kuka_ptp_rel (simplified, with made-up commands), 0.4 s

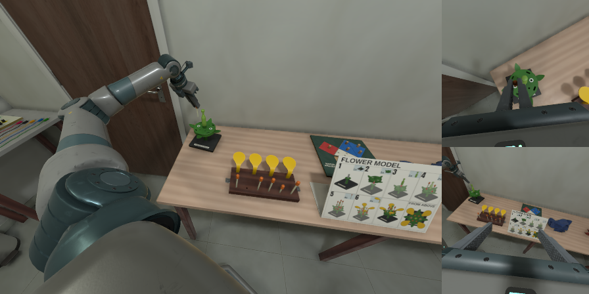R joints 30 99 35 123 -50 84 14, 353 -358 1479, 63 46 -62, 60 -80 2, 128. L joints 44 79 -30 98 -106 78 21, 609 632 1114, 49 7 -87, 14 -99 0, 13. Torso joints 787. Base. Head 39 44. Camera 117 52 1516, 55 45 -70, 63 -77 0

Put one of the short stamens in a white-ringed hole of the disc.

L: PTP_REL {A1 -5.37, A2 -0.05, A3 -1.62, A4 -0.54, A5 -1.75, A6 -6.76, A7 1.16}
L: GRIP(0.0)
